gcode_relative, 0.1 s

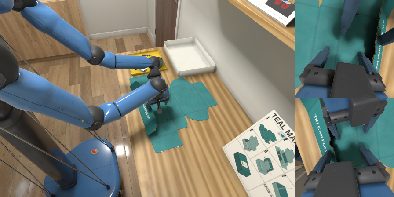R 550 4 60, 9 29 -95, 100 -3 9, 94. L 587 64 20, 1 -50 -87, -100 -1 0, 94. Base. Camera 323 -628 867, 18 64 -75, 96 -28 -2

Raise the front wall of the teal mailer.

T2 G91 G1 X0.0 Y0.0 Z0.0 A0.0 B0.0 C0.0 S94.0
